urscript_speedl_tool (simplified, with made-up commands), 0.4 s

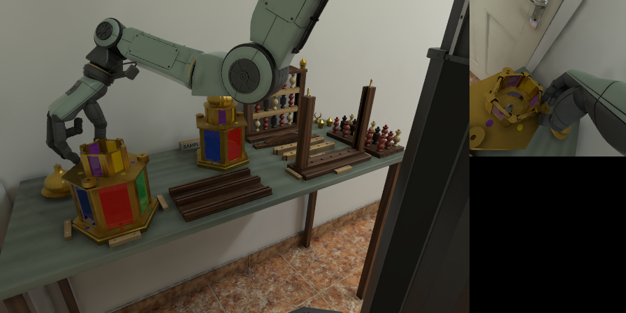R -343 270 591, 1 100 1, -78 2 -63, 30, tips 19 31 148, 31 80 150, 8 80 150, -13 49 78. Base. Camera 423, 0 43 90, 100 1 0

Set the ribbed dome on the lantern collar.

speedl(in_tool([0.000, 0.000, -0.007, 0.00, 0.00, -0.10]), a=5)
rq_move(190)
set_thumb([0.000, 0.000, 0.000])
set_index([0.000, 0.000, 0.000])
set_middle([0.000, 0.000, 0.000])
set_ring([0.000, -0.002, 0.003])
set_base([0.000, 0.000, 0.000])
